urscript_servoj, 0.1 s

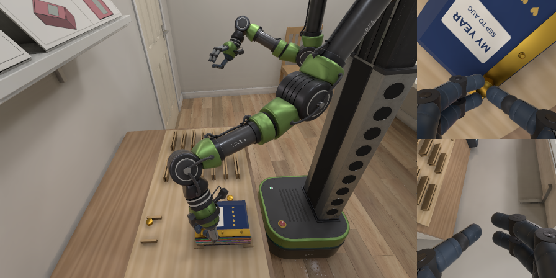R joints 23 -10 127 35 -99 -56, 500 -193 1128, 70 68 -21, 15 15 98, 11, tips 0 -14 145, 12 14 147, -12 14 147. L joints 25 31 52 -31 -91 -74, 559 490 880, 8 -11 -99, -63 77 -13, 2, tips 0 9 142, 12 -11 146, -12 -11 146. Torso joints 754. Base. Camera 505 800 1452, 4 -79 -62, -100 0 -7
servoj([0.3962, -0.1678, 2.2162, 0.6074, -1.7208, -0.9726]) # right
rq_move(233) # right
set_thumb([0.000, -0.014, 0.145]) # right
set_index([0.012, 0.014, 0.147]) # right
set_middle([-0.012, 0.014, 0.147]) # right
servoj([0.4425, 0.5361, 0.9019, -0.5432, -1.5912, -1.2961]) # left
rq_move(250) # left
set_thumb([0.000, 0.009, 0.142]) # left
set_index([0.012, -0.011, 0.146]) # left
set_middle([-0.012, -0.011, 0.146]) # left
set_torso([0.754])
set_base([0.000, 0.000, 0.0000])

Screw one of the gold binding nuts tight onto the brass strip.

servoj([0.3954, -0.1667, 2.2157, 0.6071, -1.7211, -0.9715]) # right
set_middle([-0.012, 0.013, 0.147]) # right
servoj([0.4391, 0.4512, 1.0292, -0.5573, -1.3126, -1.8067]) # left
rq_move(255) # left
set_thumb([0.000, -0.006, 0.135]) # left
set_index([0.012, 0.004, 0.139]) # left
set_middle([-0.012, 0.003, 0.139]) # left
set_base([0.000, 0.000, 0.0001])
